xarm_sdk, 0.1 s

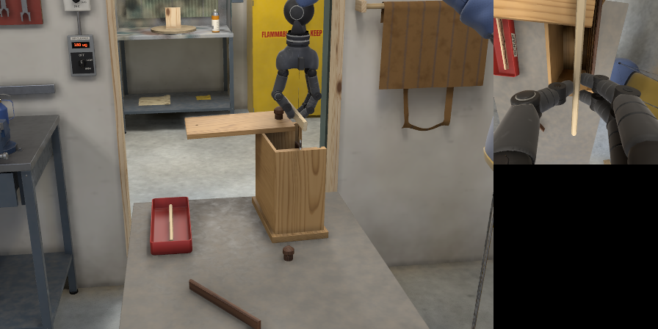R 670 -148 349, 1 -3 -100, -97 -24 -1, 5, tips 0 -13 176, 15 14 178, -15 14 178. Base. Camera 668 1509 797, 8 -94 -34, -100 -8 -1
arm.set_servo_cartesian([669.8, -148.0, 349.0, -179.6, -1.8, -76.2])
arm.set_gripper_position(26)
arm.move_thumb(0.0, -13.1, 176.0)
arm.move_index(15.2, 13.8, 178.0)
arm.move_middle(-15.2, 14.2, 177.7)
base.move(0.0, 0.0, 0.0)

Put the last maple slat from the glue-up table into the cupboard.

arm.set_servo_cartesian([641.1, -184.3, 335.0, -180.1, -1.6, -75.3])
arm.set_gripper_position(0)
arm.move_thumb(0.0, 0.1, 170.1)
arm.move_index(15.2, 2.8, 174.1)
arm.move_middle(-15.2, 4.1, 173.2)
base.move(-0.1, 0.1, 0.0)
